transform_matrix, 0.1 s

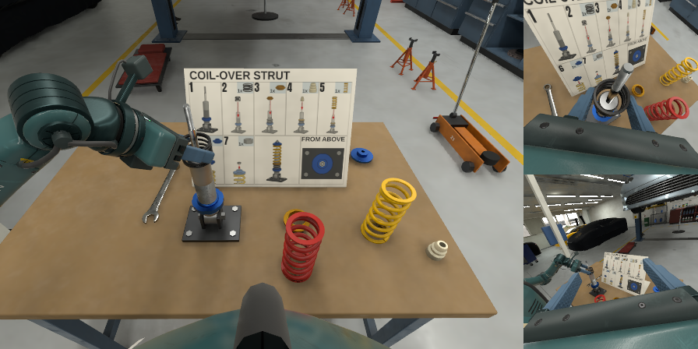R 252 -332 479, 77 64 -7, 64 -77 2, 110. L 459 120 237, 56 -47 -68, -64 -77 0, 56. Base. Head 0 45. Camera 111 0 522, 71 0 -71, 0 -100 0
right matrix: 0.041 0.640 0.767 0.252 0.060 -0.768 0.638 -0.332 0.997 0.020 -0.070 0.479; gripper: 0.110
left matrix: 0.521 -0.644 0.560 0.459 -0.440 -0.765 -0.469 0.120 0.731 -0.002 -0.682 0.237; gripper: 0.056
base: 0.000 0.000 0.000
head: 0.002 0.785

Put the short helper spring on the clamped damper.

right matrix: 0.041 0.640 0.767 0.252 0.060 -0.768 0.637 -0.332 0.997 0.020 -0.070 0.479
left matrix: 0.521 -0.643 0.561 0.459 -0.441 -0.765 -0.469 0.120 0.731 -0.003 -0.683 0.210; gripper: 0.046
